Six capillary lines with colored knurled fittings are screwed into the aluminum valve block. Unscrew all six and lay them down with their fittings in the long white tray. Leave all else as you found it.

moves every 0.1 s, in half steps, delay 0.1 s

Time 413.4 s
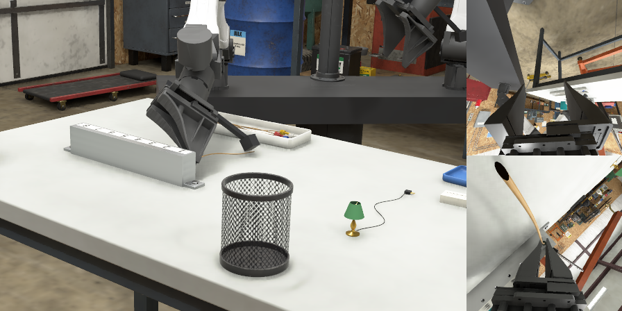C517 R490588535480537409562433459007 L590572662437577492533517407075

R498514494553506567500
R498514496543504554500
R499512498527502534512
R501496497507502512500
R501480497493500494500
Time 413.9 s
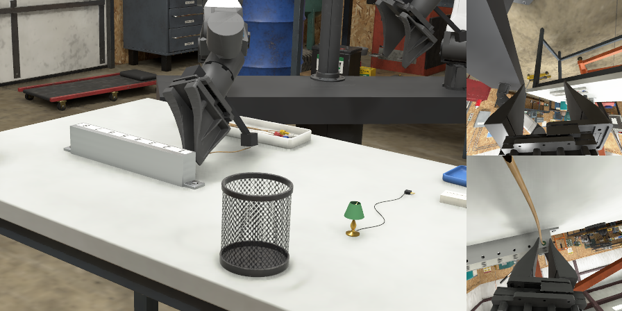C517 R489588535463550421577469444019 L590572662437577492533517407075

R504478500484498483500
R507480506479498474500
R501478508472498468500
R496470502465498460500
R493464499454498452500
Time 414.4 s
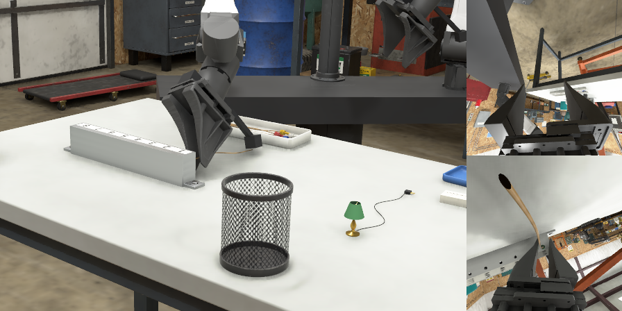C517 R490589536473546415571450450019 L590572662437577492533517407075

R492468497451498444500
R494494500459498447500
R496514502471498460500
R501490493487500488500
R503474486504502516480
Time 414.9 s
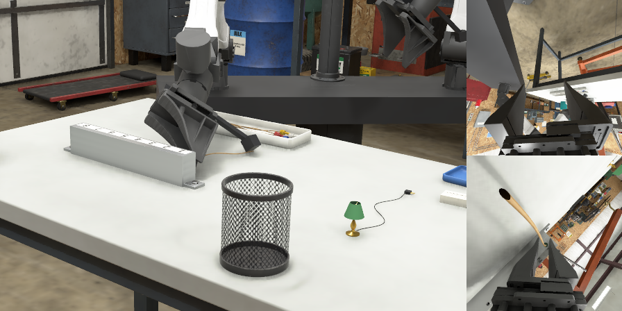C517 R490588535486530406551421467019 L590572662437577492533517407075

R497494488533504549500
R499514492557504572500
R501510493559504576500
R501504493547504563500
R501508497529502540500
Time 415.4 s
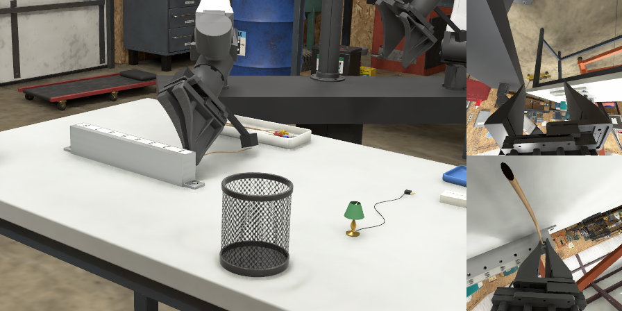C517 R489588534466549420575463446007 L590572662437577492533517407075

R502512499516500519500
R504512500
hold
hold
hold
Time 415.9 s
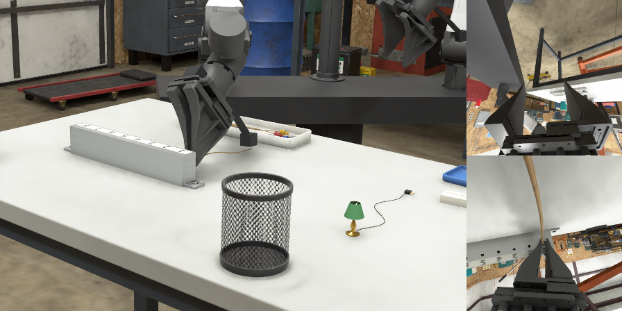C517 R489588534462550422578472444007 L590572662437577492533517407075

hold
hold
hold
hold
hold
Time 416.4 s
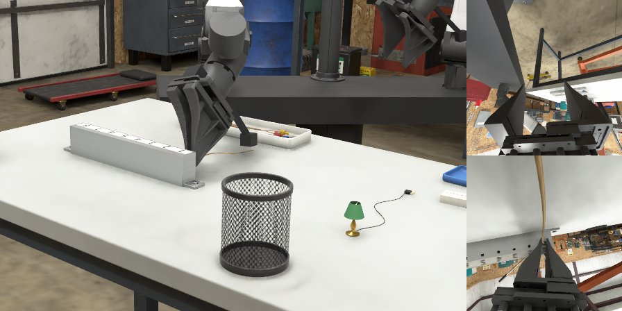C517 R489588534462550422578472444007 L590572662437577492533517407075

hold
hold
R500496500496500495512
R498482501487500488500
R503480503480498478500
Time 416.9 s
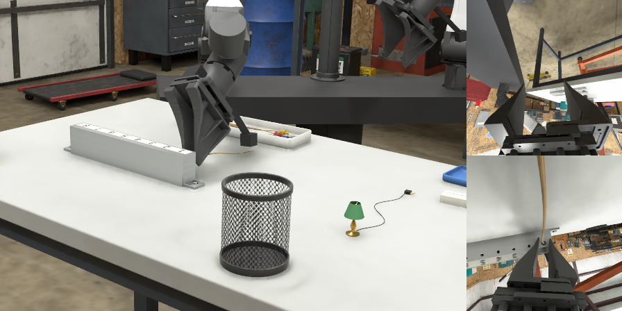C517 R489588534463549421577468444019 L590572662437577492533517407075

R503480507478498472500
R498474505471498466500
R496466502463500461500
R496462502454498452500
R496468502452498446500
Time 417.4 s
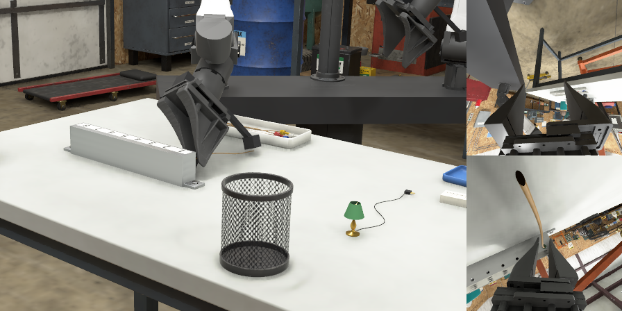C517 R490588535476542412567442454019 L590572662437577492533517407075

R497494503460496449500
R498512505471498460500
R498488496484498483500
R500470489499500507480
R496494491522504534500
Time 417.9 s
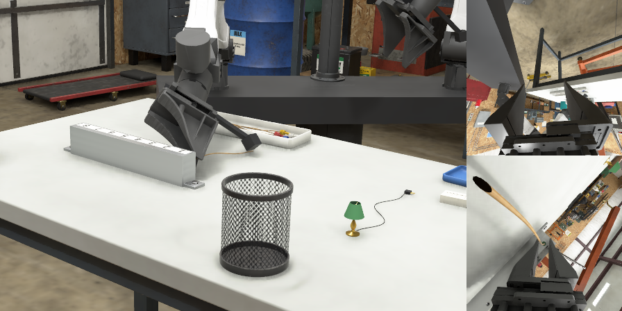C517 R490587535486530406552421467013 L590572662437577492533517407075

R495518493543506554500
R496512491551506568500
R496508491551504568500
R497508493539504553500
R497508497525502535512
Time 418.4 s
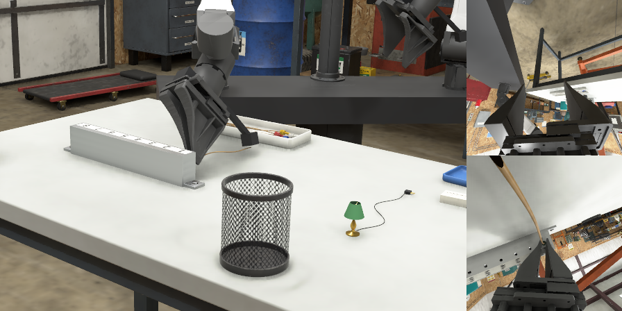C517 R489588535466549420576464446008 L590572662437577492533517407075

R498492496505502511500
R498478496491500493500
R504476498482498482500
R503480503477498475500
R500478504472498468500
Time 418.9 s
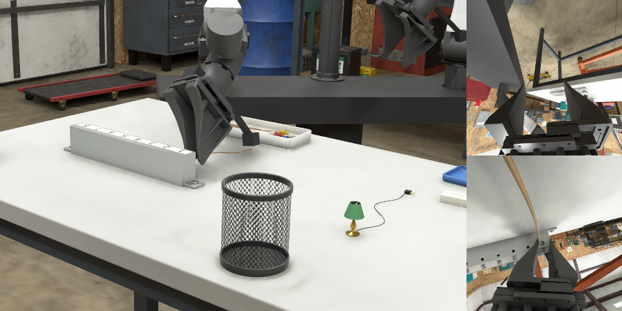C517 R490589535468548419575461447020 L590572662437577492533517407075

R496470502465498462500
R494464500456498451500
R496470500452498446500
R496496502459498447500
R495516504471498460500
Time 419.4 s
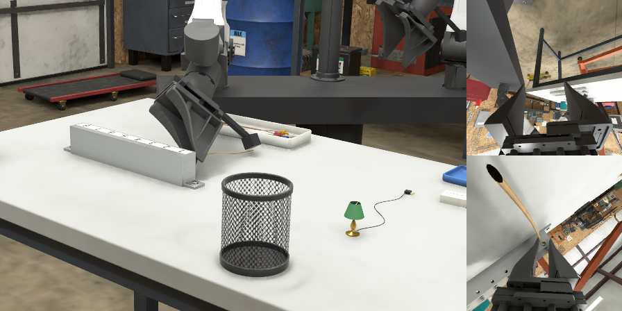C517 R489588536483535408557427462020 L590572662437577492533517407075

R498492494482498483500
R499474487497500508480
R496498491522504534500
R495522493543506554500
R499518492553506567500
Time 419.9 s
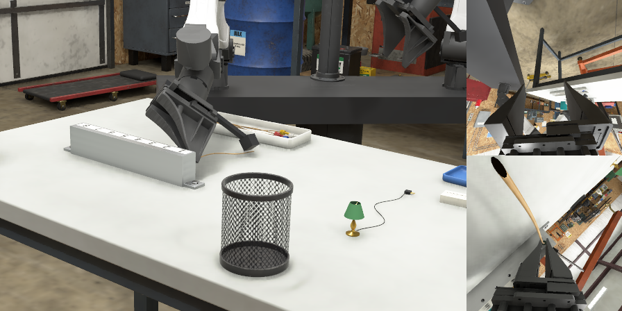C517 R490588535480537409562433459007 L590572662437577492533517407075

R499514492553506567500
R500514494541504554500
R499512498527502534513
R500496500506500510500
R502478499493500492500
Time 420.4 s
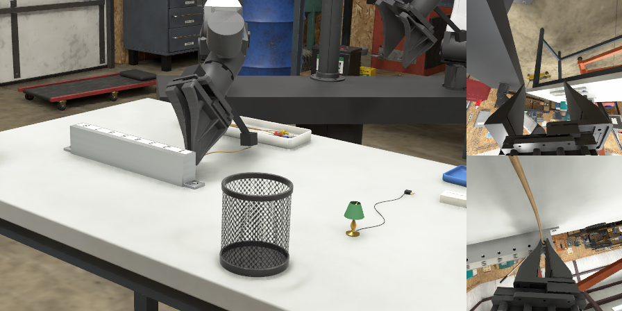C517 R488588535463550422577469444020 L590572662437577492533517407075

R507476501484498481500
R507478506479498474500
R500476506472498468500
R494468502463500461500
R493464499454498452500
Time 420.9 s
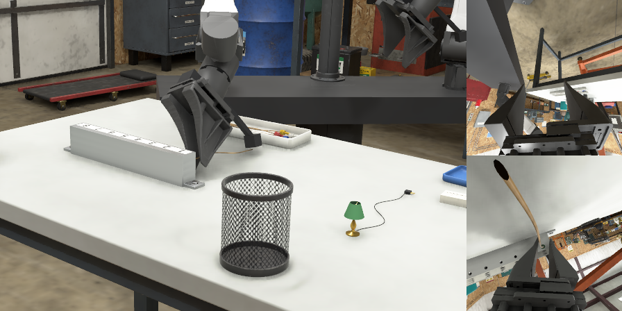C517 R490589536473546415571449450020 L590572662437577492533517407075

R494470500452498446500
R494496502460498449500
R496516506471498460500
R498494496486498486500
R499474487504500516479
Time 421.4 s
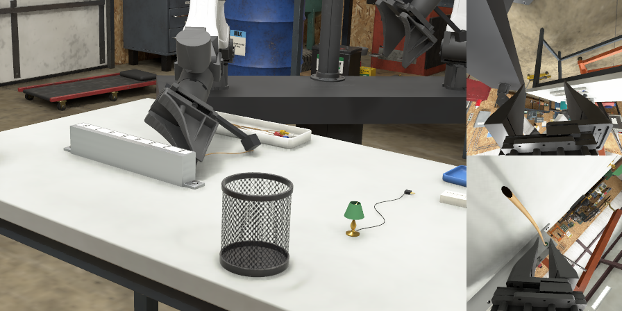C517 R490587536486530406552421467020 L590572662437577492533517407075

R493494488533504549500
R494514490557506572500
R496510491557508576500
R495508489547506563500
R497510493529504540500
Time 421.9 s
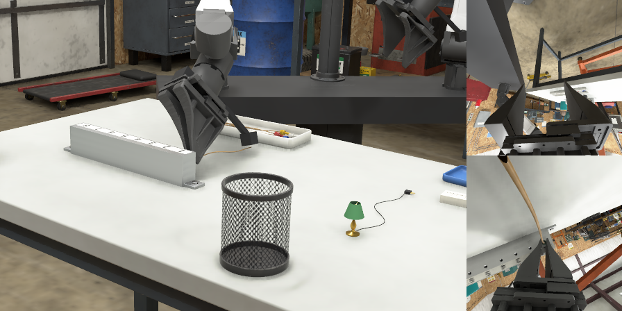C517 R489588535466549419576463446008 L590572662437577492533517407075

R503516497
R506516498505500507500
hold
hold
hold
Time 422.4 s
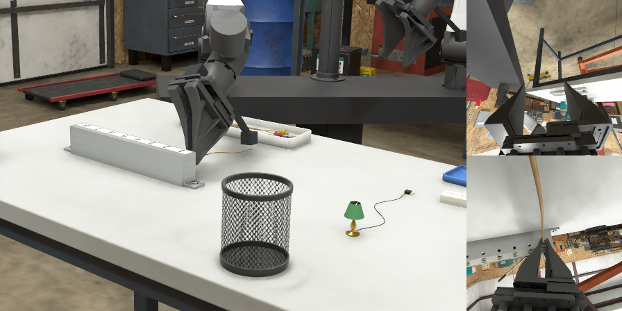C517 R489588535462551423578472444008 L590572662437577492533517407075

hold
hold
hold
hold
hold
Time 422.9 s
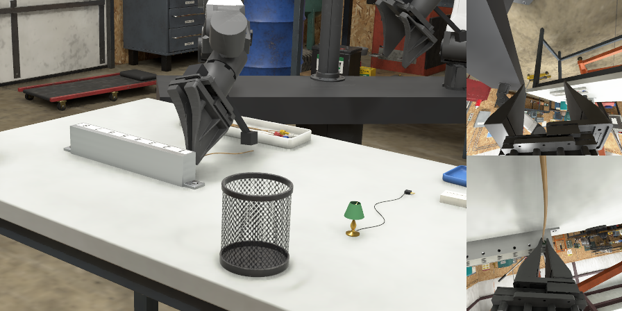C517 R489588535462551423578472444007 L590572662437577492533517407075

hold
hold
hold
R499496498493500494512
R499480498486500486500
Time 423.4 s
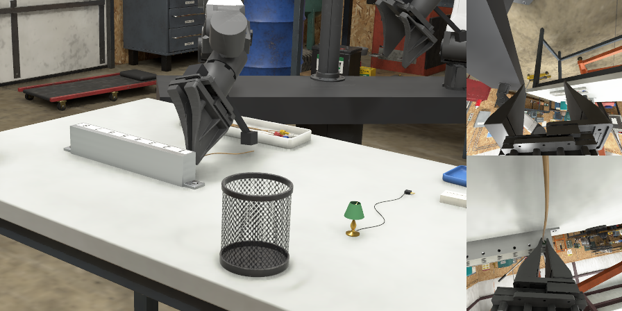C517 R489588535462550422578472444010 L590572662437577492533517407075

R504476500480498478500
R502478504476500473500
R496472502469500467500
R495466498462500459500
R494464496454498452500
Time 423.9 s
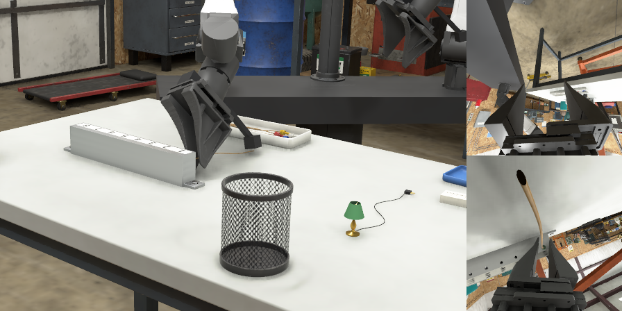C517 R490589536473546415570449450019 L590572662437577492533517407075

R497470497452496446500
R497496503460496449500
R499514507471498460500
R499490498484500483500
R499468487497502508480
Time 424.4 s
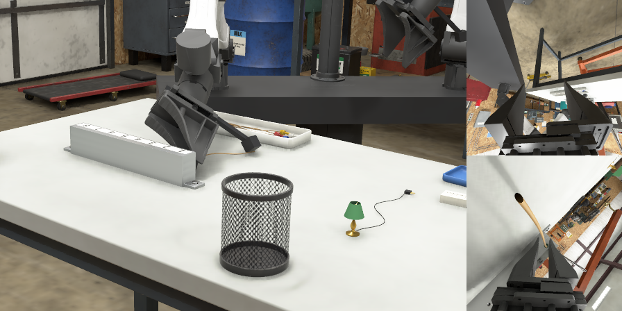C517 R490588536486530406551420467019 L590572662437577492533517407075

R492490490522504534500
R491514493543504554500
R491514495553506567500
R493508492551506568500
R494508496540504555500
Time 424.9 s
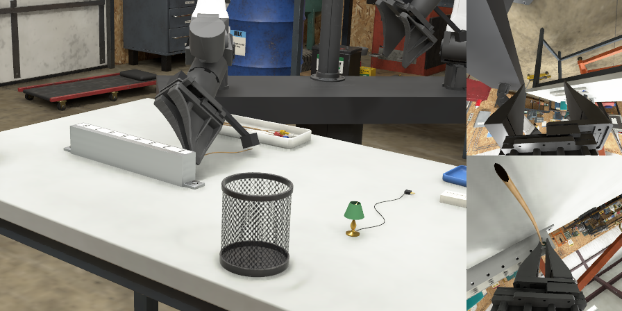C517 R490588535470546417572454449007 L590572662437577492533517407075

R496508500527502534512
R499490498506500510500
R502474499491500493500
R504474498482498483500
R503476503477498475500
